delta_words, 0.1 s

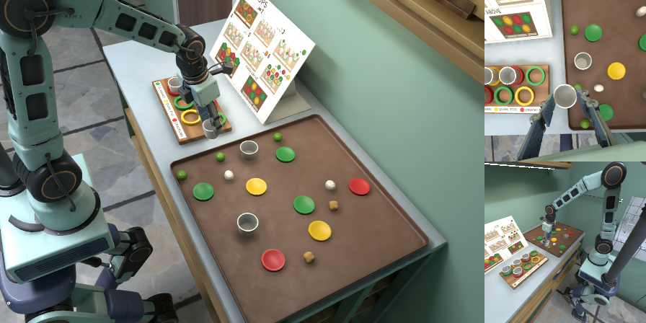R -58 785 807, 17 98 13, 62 0 -79, 49. Base. Camera 918, 3 76 65, 100 -4 0

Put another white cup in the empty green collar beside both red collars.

R left 27 down 1 away 49 ccw 4 close 5
